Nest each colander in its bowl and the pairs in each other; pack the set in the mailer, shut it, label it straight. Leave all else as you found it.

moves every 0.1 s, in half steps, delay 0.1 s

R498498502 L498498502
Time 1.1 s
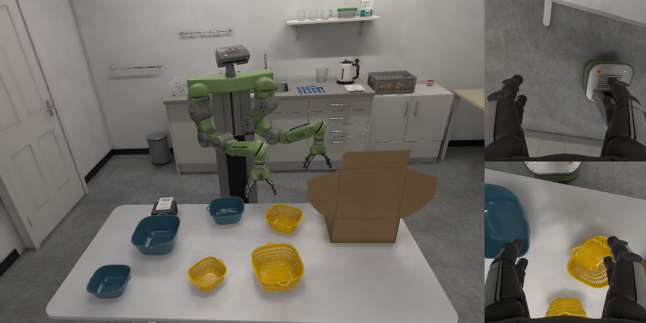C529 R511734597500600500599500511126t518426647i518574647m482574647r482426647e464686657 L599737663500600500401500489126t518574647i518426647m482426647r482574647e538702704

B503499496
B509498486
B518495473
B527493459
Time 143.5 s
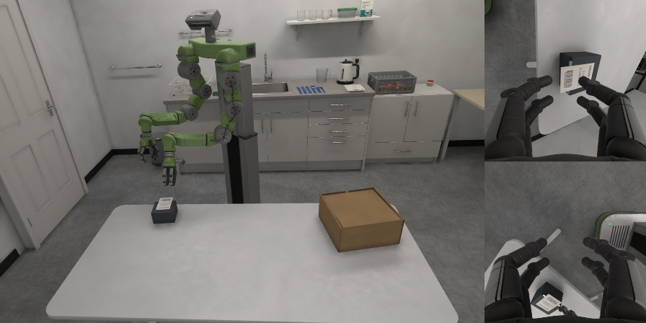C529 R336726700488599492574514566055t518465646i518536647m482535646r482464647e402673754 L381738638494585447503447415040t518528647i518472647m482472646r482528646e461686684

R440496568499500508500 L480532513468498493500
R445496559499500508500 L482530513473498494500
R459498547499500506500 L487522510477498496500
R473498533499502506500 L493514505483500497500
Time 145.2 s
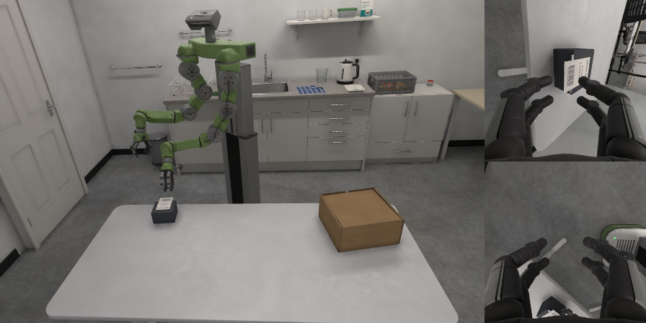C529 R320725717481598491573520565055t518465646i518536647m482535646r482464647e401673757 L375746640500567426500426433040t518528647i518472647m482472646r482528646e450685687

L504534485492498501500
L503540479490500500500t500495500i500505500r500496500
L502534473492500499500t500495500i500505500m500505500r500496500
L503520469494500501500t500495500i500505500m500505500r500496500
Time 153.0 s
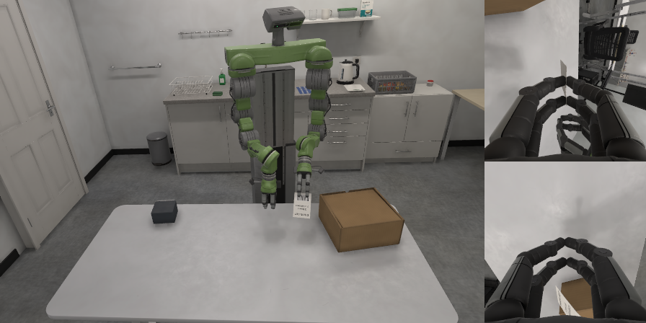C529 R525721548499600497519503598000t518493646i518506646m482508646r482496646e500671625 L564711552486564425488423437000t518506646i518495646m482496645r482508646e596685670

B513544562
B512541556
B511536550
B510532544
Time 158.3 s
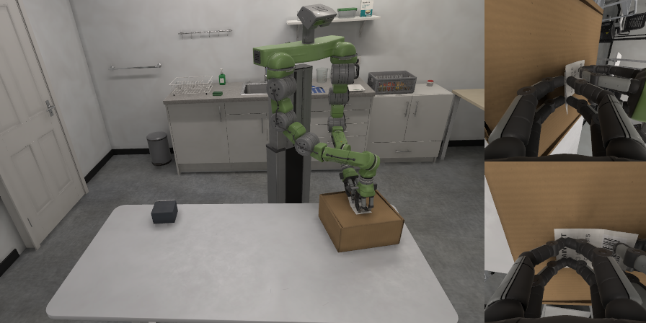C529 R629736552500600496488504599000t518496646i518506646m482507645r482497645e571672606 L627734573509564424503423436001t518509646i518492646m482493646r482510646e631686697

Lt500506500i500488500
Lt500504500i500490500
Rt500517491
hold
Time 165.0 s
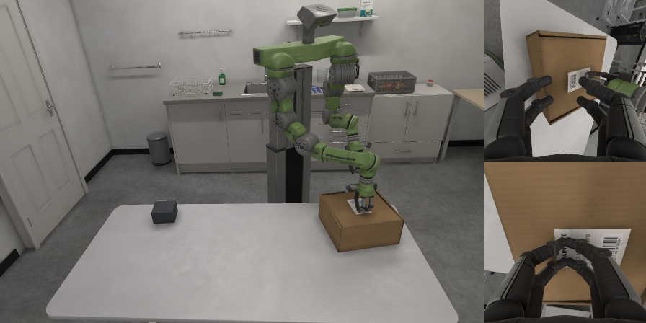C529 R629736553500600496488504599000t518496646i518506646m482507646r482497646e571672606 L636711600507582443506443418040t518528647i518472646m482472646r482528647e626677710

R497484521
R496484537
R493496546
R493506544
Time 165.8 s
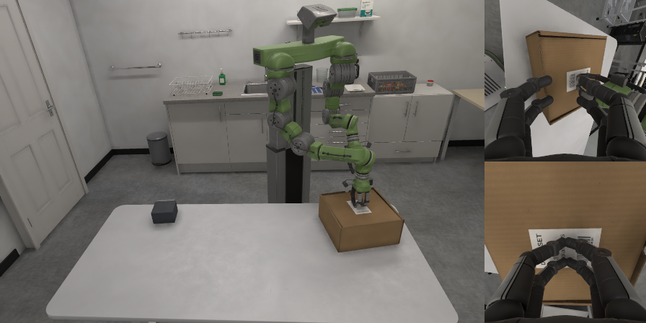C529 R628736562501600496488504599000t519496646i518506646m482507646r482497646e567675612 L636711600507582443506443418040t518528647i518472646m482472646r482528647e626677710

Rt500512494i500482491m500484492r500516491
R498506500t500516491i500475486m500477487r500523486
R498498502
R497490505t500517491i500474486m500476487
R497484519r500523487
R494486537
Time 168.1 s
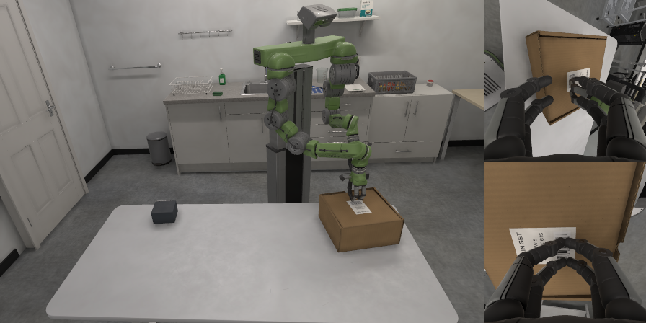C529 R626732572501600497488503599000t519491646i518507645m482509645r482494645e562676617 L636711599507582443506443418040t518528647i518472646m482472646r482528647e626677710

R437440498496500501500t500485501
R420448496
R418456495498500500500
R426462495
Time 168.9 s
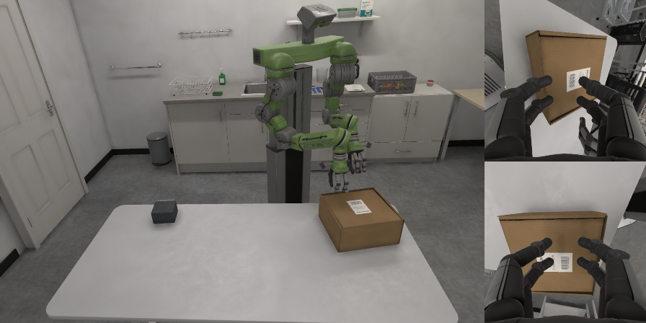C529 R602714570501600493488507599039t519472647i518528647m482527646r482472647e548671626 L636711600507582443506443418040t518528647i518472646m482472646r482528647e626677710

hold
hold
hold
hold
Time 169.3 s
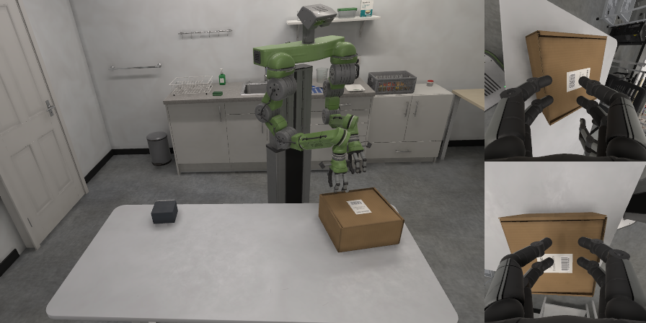C529 R601714570501600493488507599040t519472647i518528647m482527646r482472647e547671626 L636711600507582443506443418040t518528647i518472646m482472646r482528647e627677710

hold
hold
hold
hold
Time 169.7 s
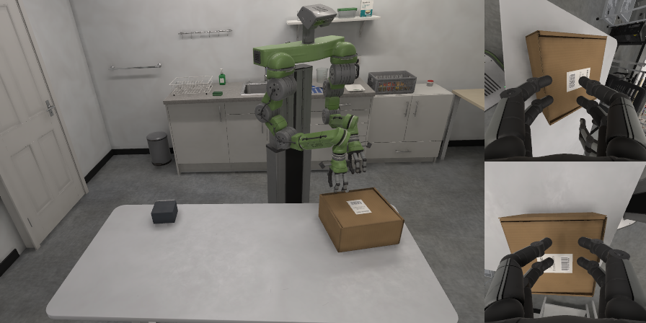C529 R601714570501600493488507599040t519472647i518528647m482527646r482472647e547671626 L636711600507582443506443418040t518528647i518472646m482472646r482528647e627677710

hold
hold
hold
hold
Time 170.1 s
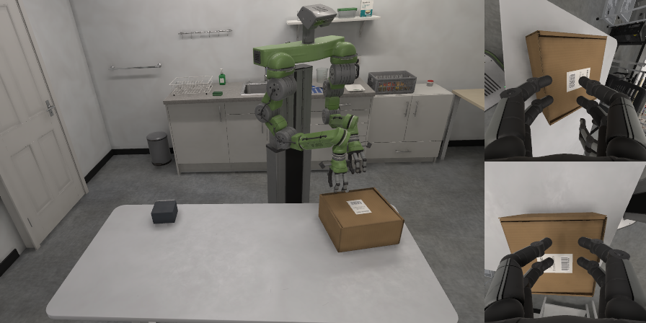C529 R601714570501600493488507599040t519472647i518528647m482527646r482472647e547671626 L636711600507582443506443418040t518528647i518472646m482472646r482528647e627677710

done
